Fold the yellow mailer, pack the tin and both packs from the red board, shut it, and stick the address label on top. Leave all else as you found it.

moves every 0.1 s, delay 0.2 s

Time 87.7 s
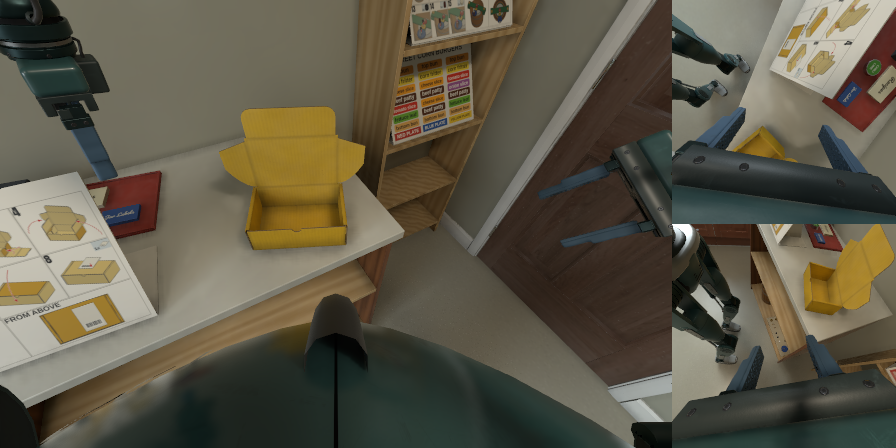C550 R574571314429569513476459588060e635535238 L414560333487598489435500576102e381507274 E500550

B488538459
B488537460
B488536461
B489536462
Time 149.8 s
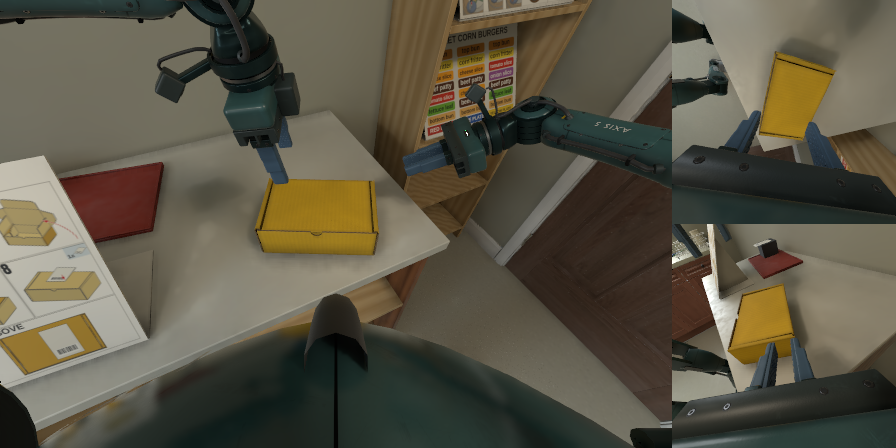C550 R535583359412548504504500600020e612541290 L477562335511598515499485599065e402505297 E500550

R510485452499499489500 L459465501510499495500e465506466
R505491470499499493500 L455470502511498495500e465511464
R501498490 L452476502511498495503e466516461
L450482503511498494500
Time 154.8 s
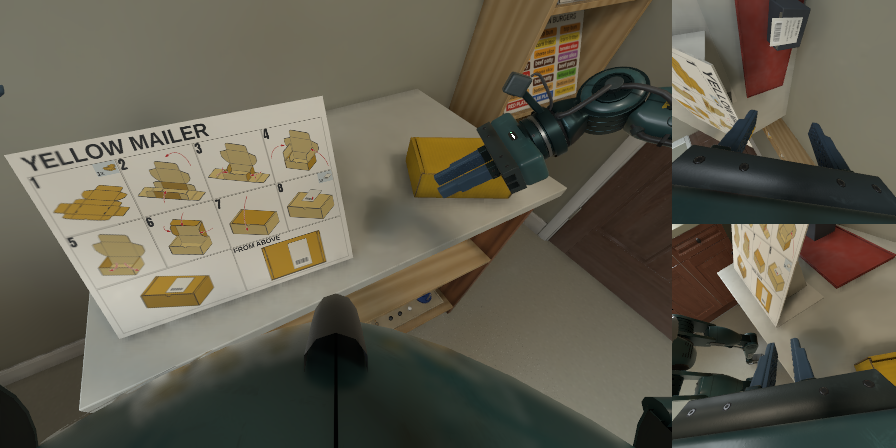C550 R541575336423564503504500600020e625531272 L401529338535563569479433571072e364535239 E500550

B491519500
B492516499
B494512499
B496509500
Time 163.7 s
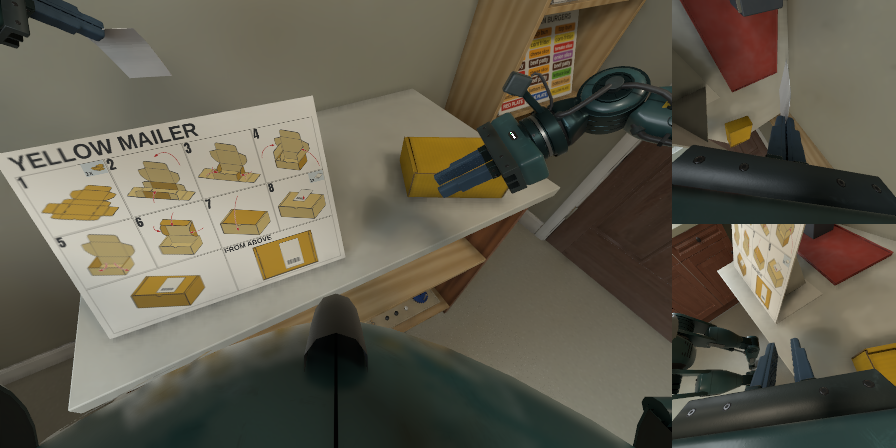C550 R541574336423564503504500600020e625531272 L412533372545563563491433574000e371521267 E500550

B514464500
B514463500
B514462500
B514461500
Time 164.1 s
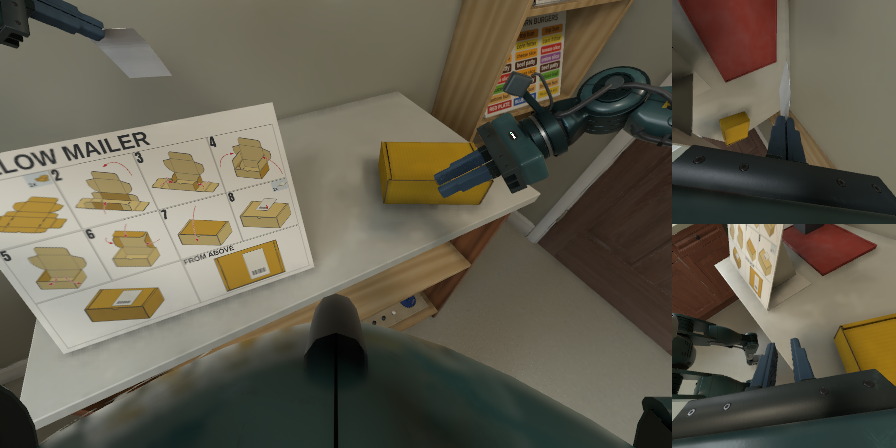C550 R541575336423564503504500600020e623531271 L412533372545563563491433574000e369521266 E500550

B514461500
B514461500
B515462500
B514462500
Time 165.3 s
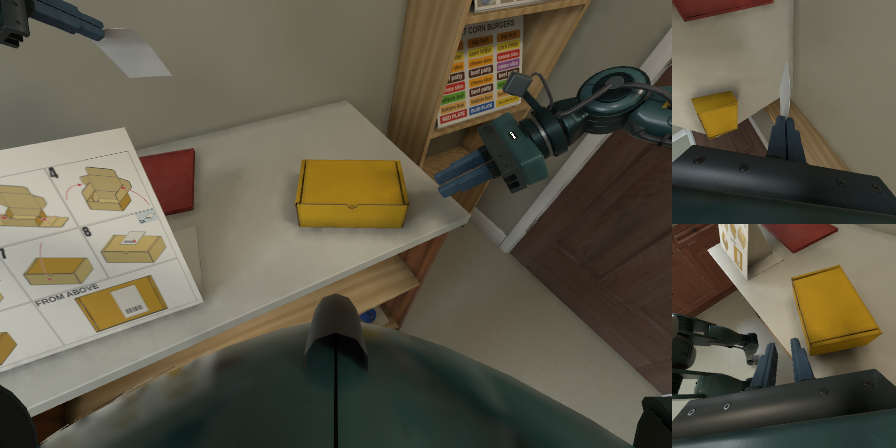C550 R541575336423564503504500600020e624531272 L412533372545563563491433574000e371521267 E500550

B508478500
B507481500
B506484500
B505487500
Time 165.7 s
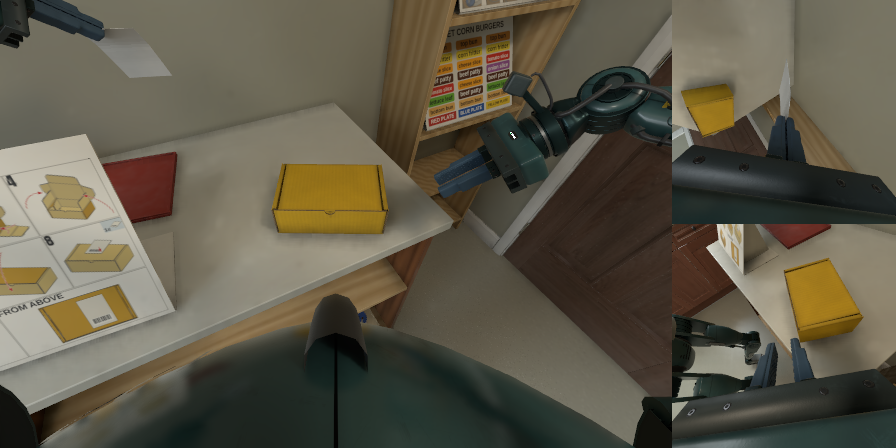C550 R541575336423564503504500600020e623531272 L412533372545563563491433574000e370521267 E500550

B504491500
B503494500
hold
hold
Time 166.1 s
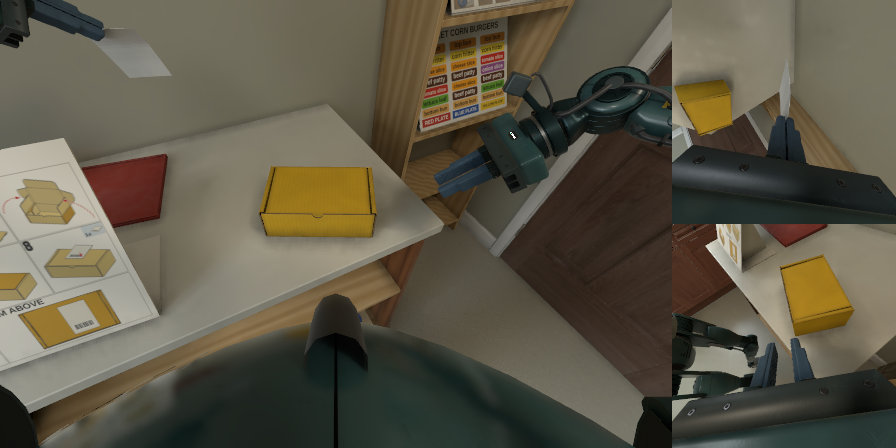C550 R541575336423564503504500600020e624531272 L412533372545563563491433574000e370521267 E500550

hold
hold
hold
L521507497500501500500
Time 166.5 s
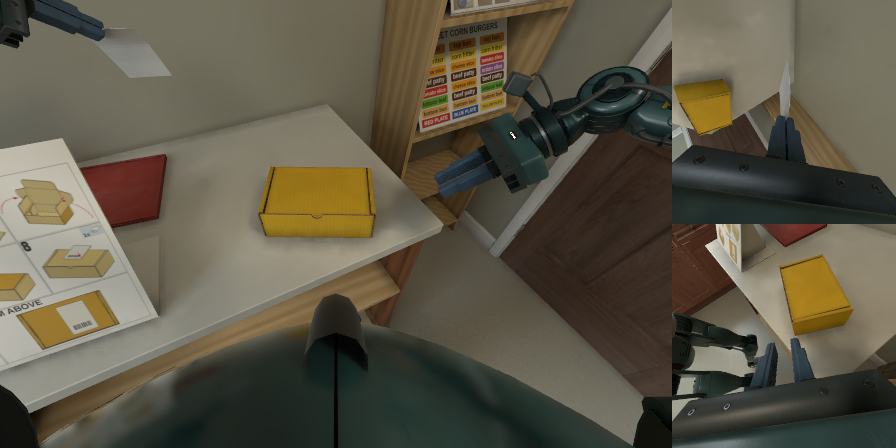C550 R541574336423564503504500600020e625531272 L412533372545563563491433574000e371521267 E500550

L542514494500502500500
L550516493500503500500
L549516492500503500500
L548517492500503500500
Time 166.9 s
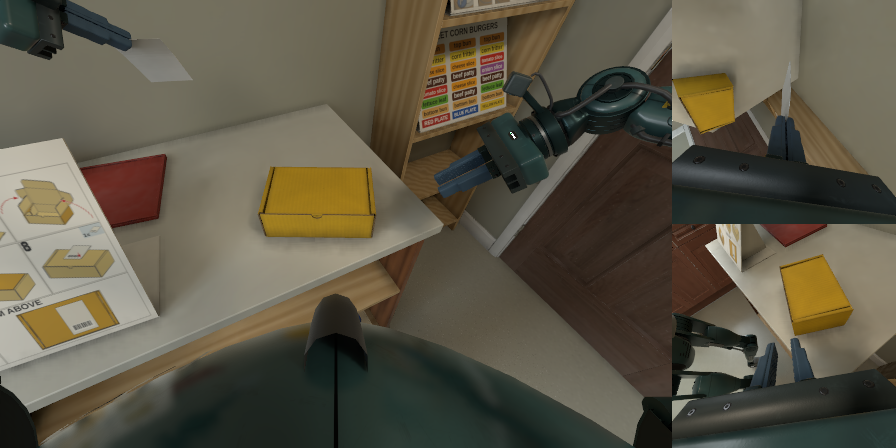C550 R541574336423564503504500600020e625531272 L421536371546563563492433574000e371521268 E500550

L549517493500503500500e508493513
L548519493e510492515
R498501502 L547520493500502500500e511494517
R486504515 L546522493500503500500e512496519
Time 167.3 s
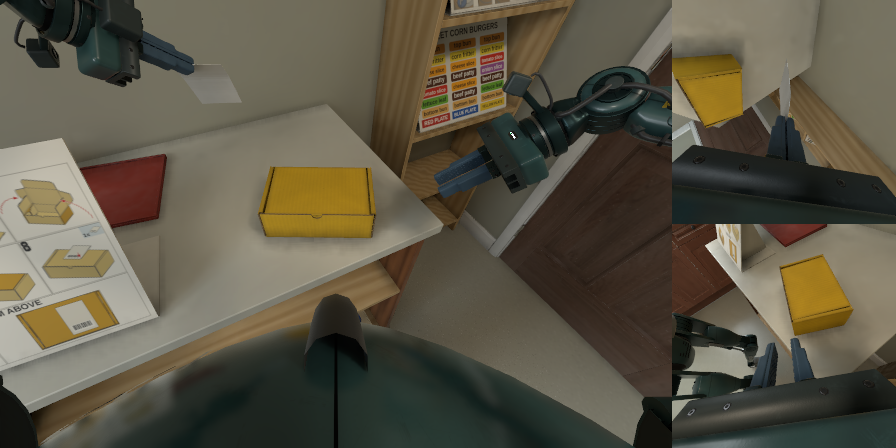C550 R541574336423564503504500600020e625531272 L445544367549563560495433574000e374520272 E500550

R474507529500500499500 L545524493499503499500e515495521
R469509535 L544527494499503499500
R468509535500500499500 L543527494500503500500
R468508534501500498500 L543528493
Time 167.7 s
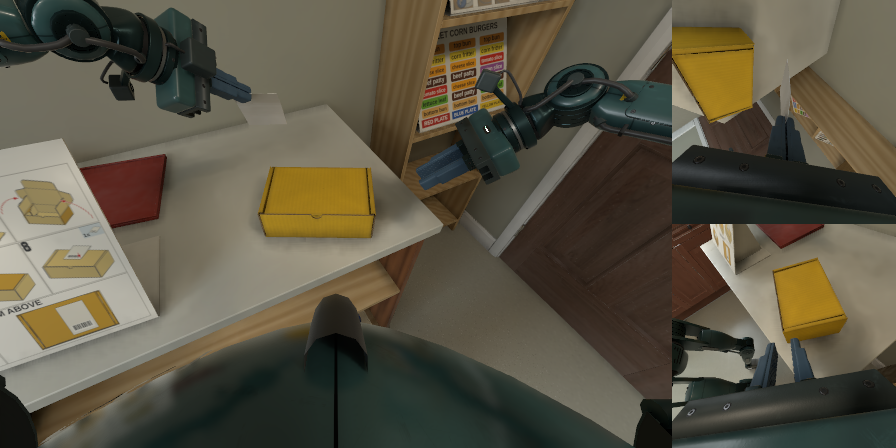C550 R534577344424565502504500600020e620531280 L465554364551563558498433575000e379517281 E500550

R468508535 L542529493500502500500
R468509536500500499500 L541529493500503500500
R470508533500500499500 L539527494
R481505520 L524517497500501500500
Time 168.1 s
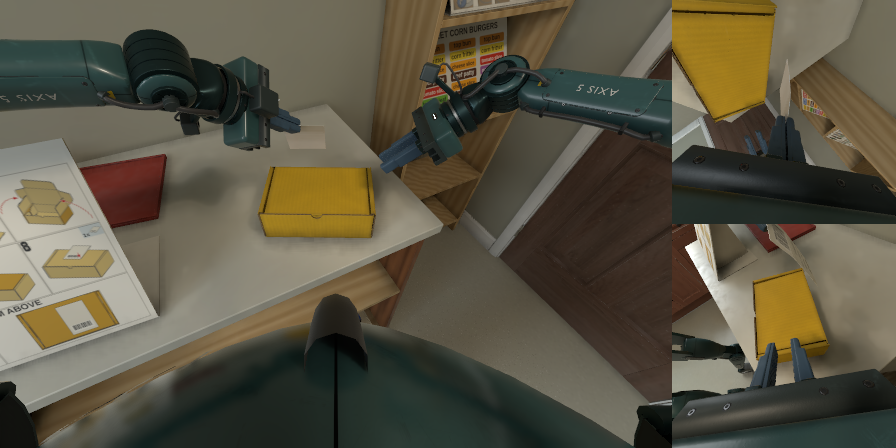C550 R520581359425566502503500600020e606532296 L484567361553563556501433574000e388518292 E500550

L508505499
L500499499
R501499500
L499502500
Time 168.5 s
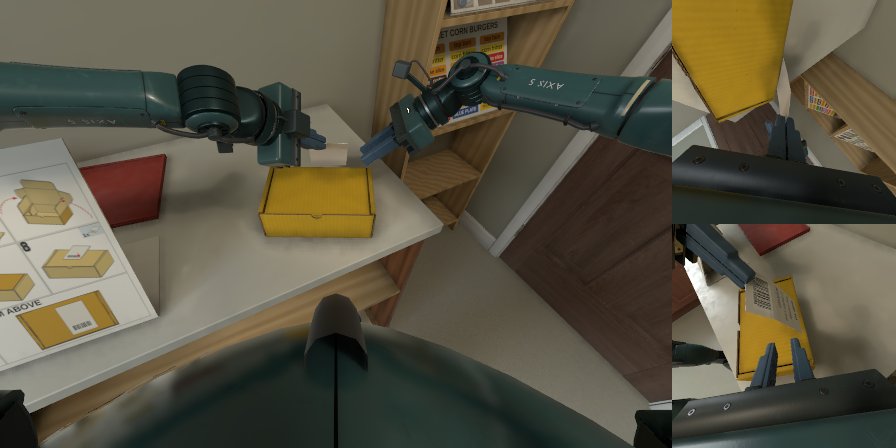C550 R513582366426567502503500600020e595534304 L492573359554563555502433574000e395522298 E500550

L500510495e499503500
L500518489e498509500
L499520485
R497502500 L499519484
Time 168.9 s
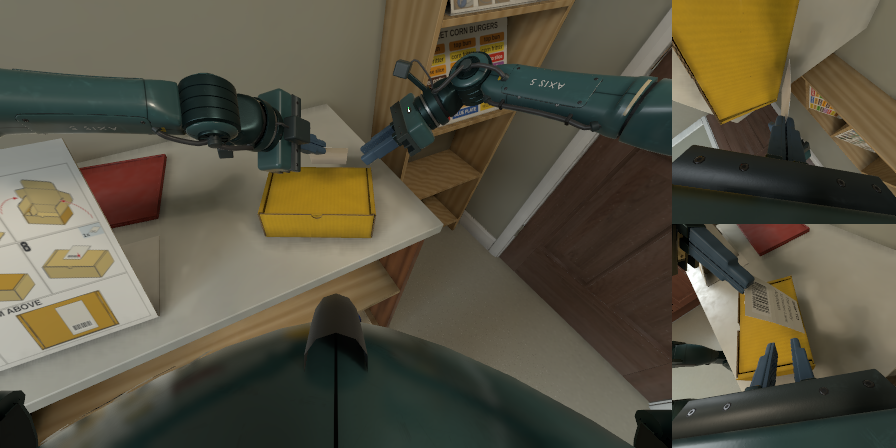C550 R513582367426567502503500600020e595534304 L492576358554563555502433574000e395523299 E500550

R481511501e487500507 L499519485
R465522501e477506513 L500520488500501500500
R463523501 L499521491
R472520500 L499521494
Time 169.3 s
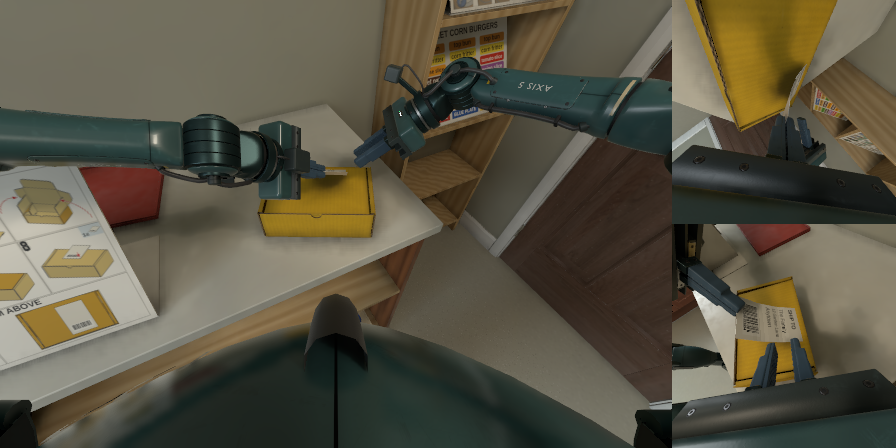C550 R508585367426567502503500600020e593534305 L492584351554563555502433574000e393529298 E500550

R482515500 L500518496
R488513501 L500513498
R490512500 L500507500
R492511500 L500502500500500500512
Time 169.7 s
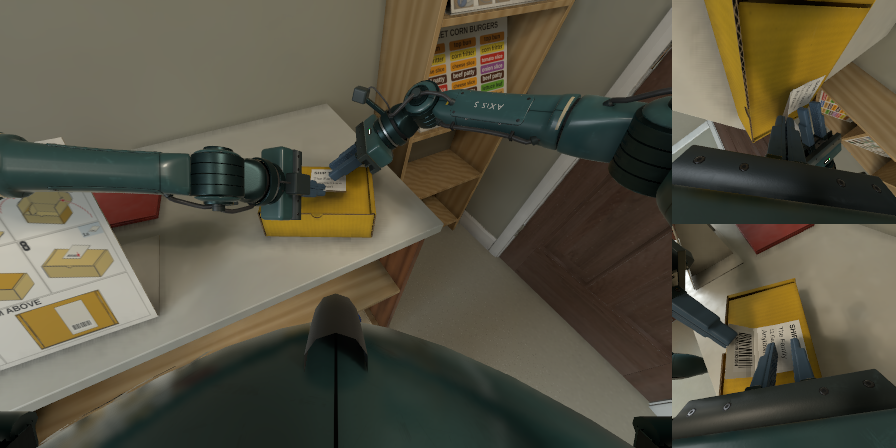C550 R497593367426567502503500600020e584539309 L492592349555563555503433574000e392536298 E500550

R495509499
hold
R501509499
L501500500500500500504
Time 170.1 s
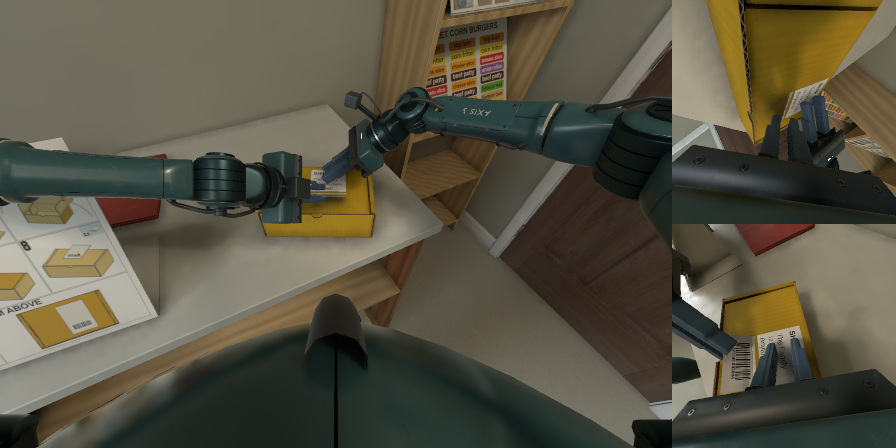C550 R494595368425566503503499600020e581541310 L492593349555563555503433574012e392538298 E500550

L500498504
L499496505
L496494501e497492498
L494493496e495491495
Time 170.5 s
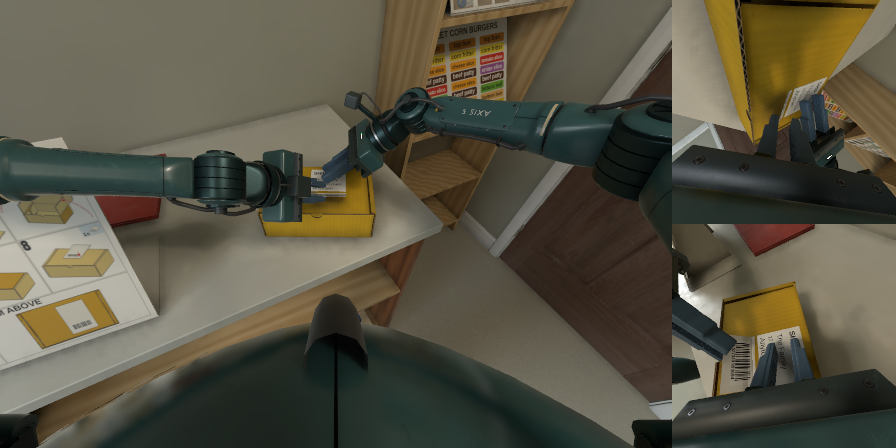C550 R493595368425566503503499600020e581541310 L492592349555563555503433574016e392537298 E500550

L493491493
R502508498 L491490493499500500503
R508501496 L483482496
R513494492 L475476497500500500509
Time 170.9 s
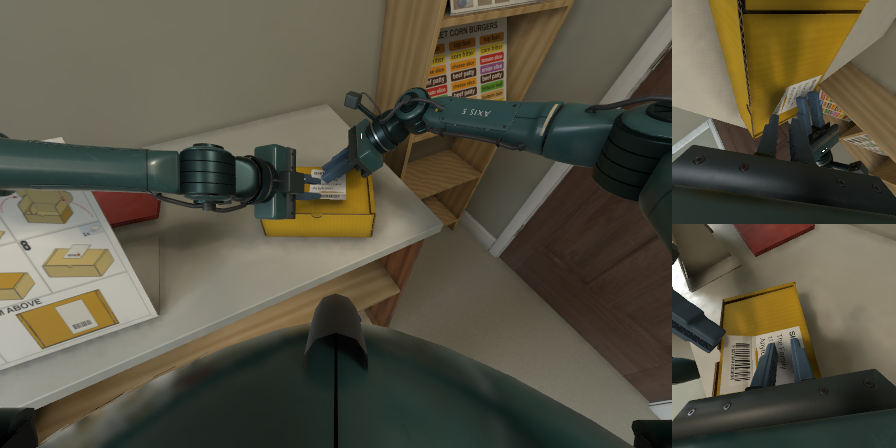C550 R493595368425566503503499600020e581541310 L489589347555563555503433574016e390534296 E500550

R509492482 L469475499
R503495473 L466479500500500500512e478483471
R498502473 L465483501e480485470
R495506480 L464485503500500500513e482490470
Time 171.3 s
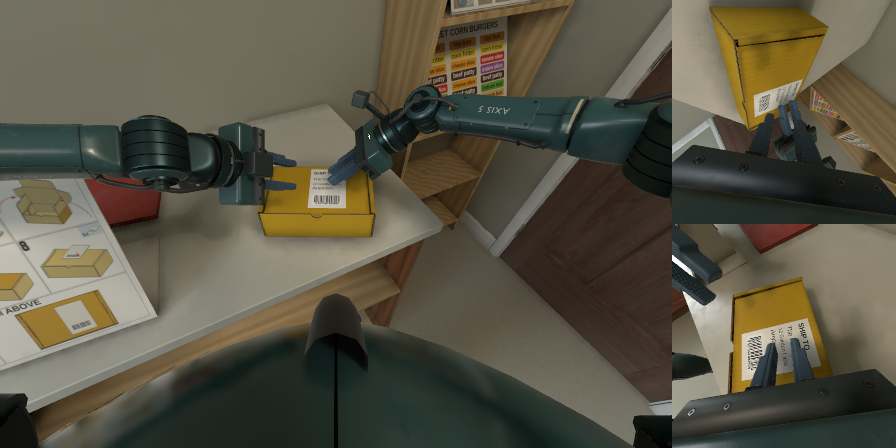C550 R497593362426567502503500600020e586538308 L478579346555563555502433574032e382528287 E500550

R493510490 L464485503
R492510497 L467486502
R494508500 L480492501
hold
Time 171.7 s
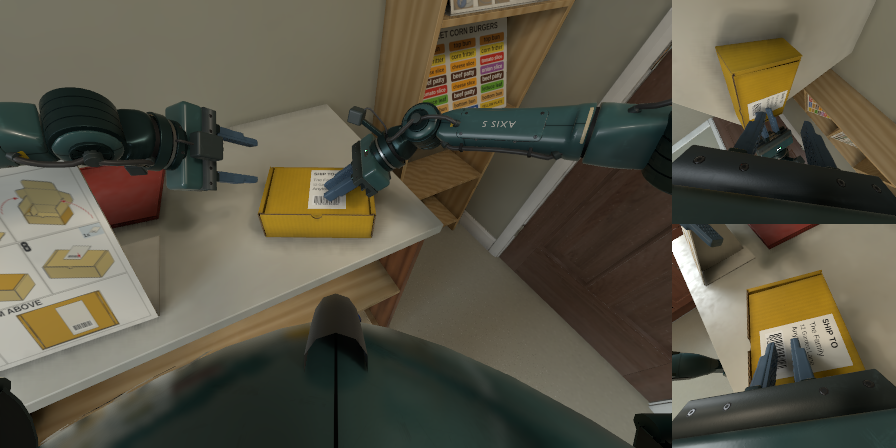C550 R494596355425567503503500600020e590537307 L462572347555563555502433574050e373524274 E500550

L500501502
hold
hold
hold
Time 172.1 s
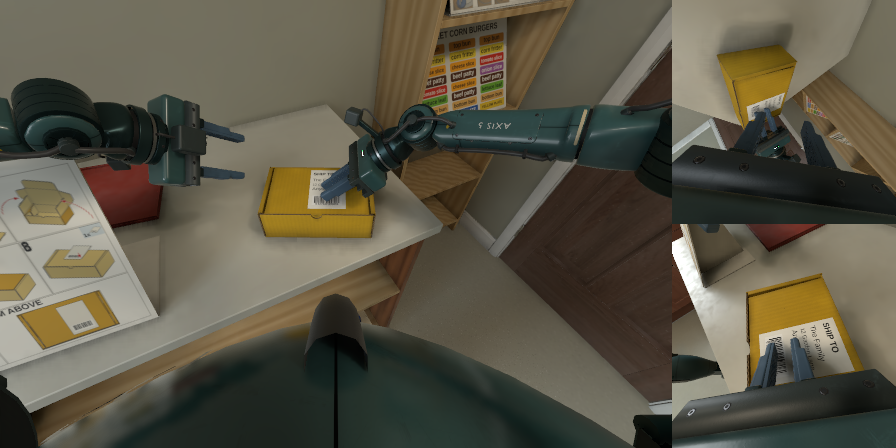C550 R493596355425566503503499600020e589538307 L459571347555563555502433574050e371524270 E500550

hold
L500501502
L499501502
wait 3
R514495499
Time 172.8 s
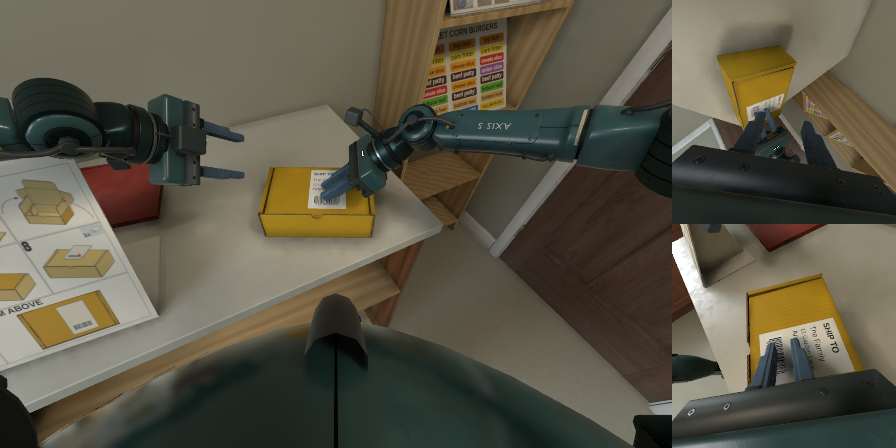C550 R493596355425566503503499600020e589538307 L458571348555563555502433574050e371524270 E500550

R528483498499500498509
R535476500
R538480499500500500517
R540486499
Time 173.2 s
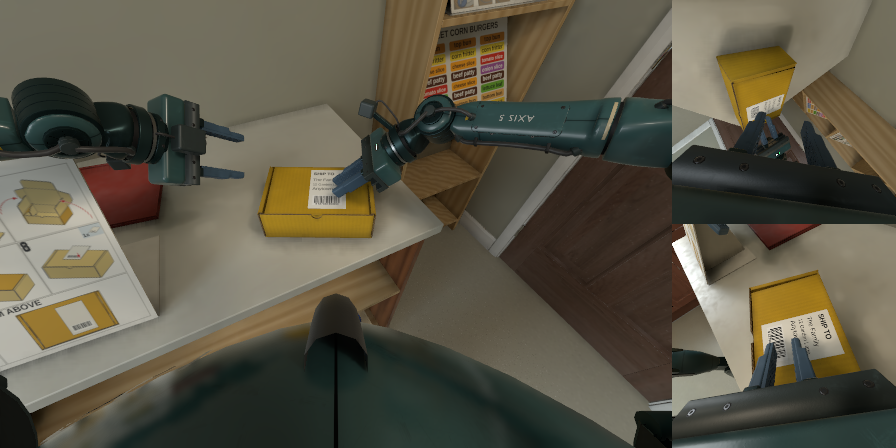C550 R499592354426567503503500600022e594536304 L458571348555563555502433574050e371524269 E500550

R541488500499500500512e524493481
R541489499 Le500499500
R538490499
R523494499
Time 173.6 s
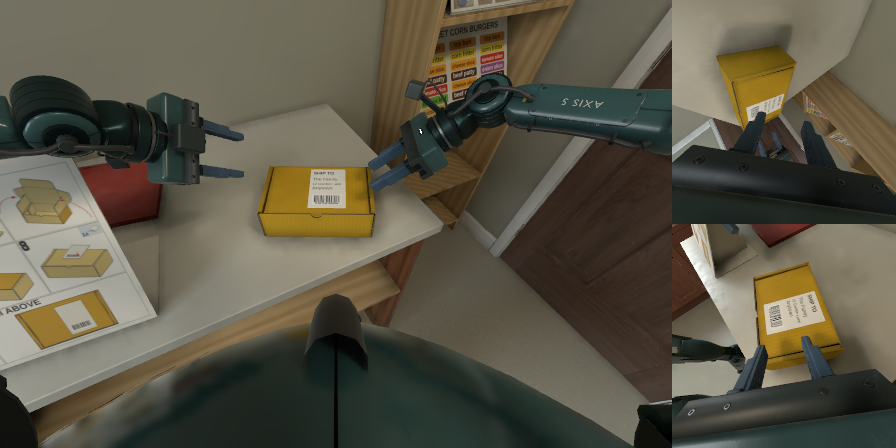C550 R519584354426567503504500600050e605532297 L458570348555563555502433574050e371524269 E500550

R508499500
hold
hold
hold
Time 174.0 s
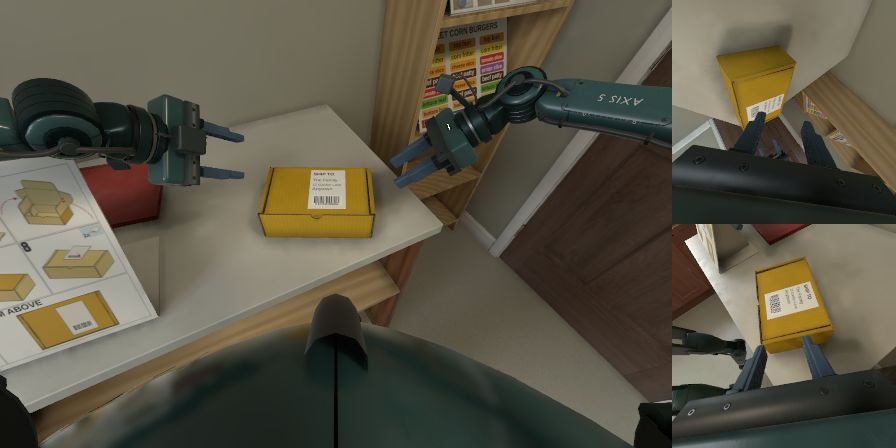C550 R527583354426567503504500600050e610531292 L458571348555563555502433574050e371524269 E500550

hold
hold
hold
hold
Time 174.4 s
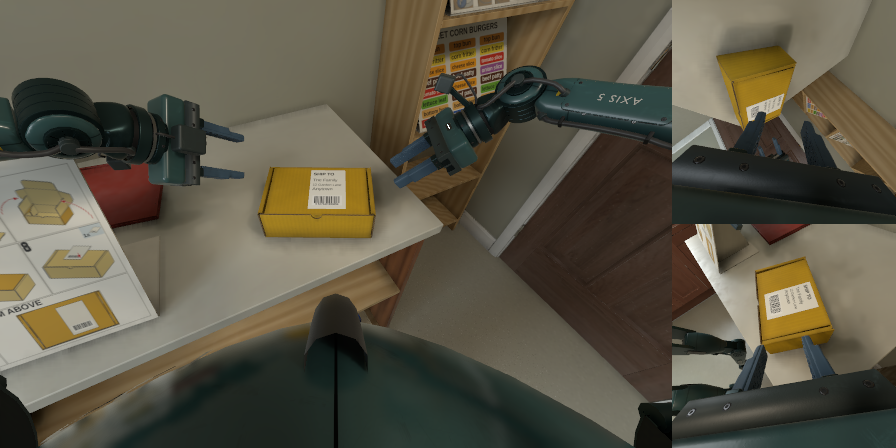C550 R527582354426567502504500600050e610531292 L458571348555563555502433574050e371524269 E500550

hold
hold
hold
hold
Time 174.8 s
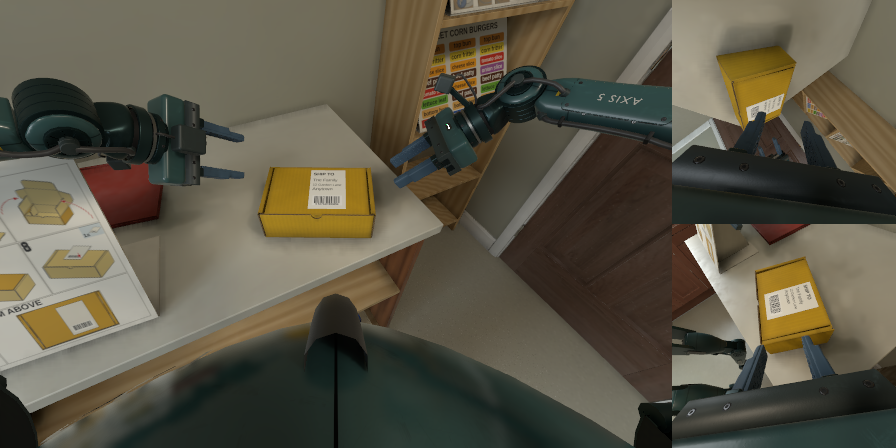C550 R527582354426567503504500600050e610531292 L458571348555563555502433574050e371524269 E500550

done
